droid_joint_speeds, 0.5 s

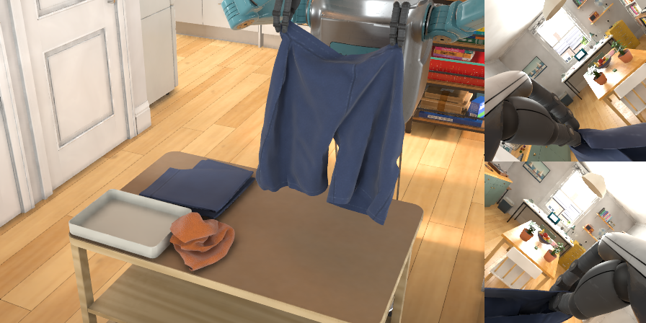R joints 100 20 -54 97 39 -101 55, 562 -90 1387, 42 0 -91, 91 -1 42, 0, tips 14 40 125, 21 51 126, 4 51 125. L joints 134 45 -100 104 67 -70 65, 559 197 1389, 43 0 -90, -90 -1 -43, 0, tips 15 -44 125, 22 -58 126, 4 -54 126. Torso joints 402. Base. Camera 2005 471 1829, -80 -37 -47, -42 91 0

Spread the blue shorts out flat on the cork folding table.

[0.00, 0.00, 0.00, 0.01, 0.00, -0.01, 0.00, 1.00, 0.000, 0.000, 0.000, 0.000, 0.000, 0.000, 0.000, 0.000, 0.000, 0.00, 0.00, 0.00, 0.01, 0.00, 0.00, 0.00, 1.00, 0.000, 0.000, 0.000, 0.000, 0.000, 0.000, 0.000, 0.000, 0.000, 0.000, -0.004, 0.000, 0.000]
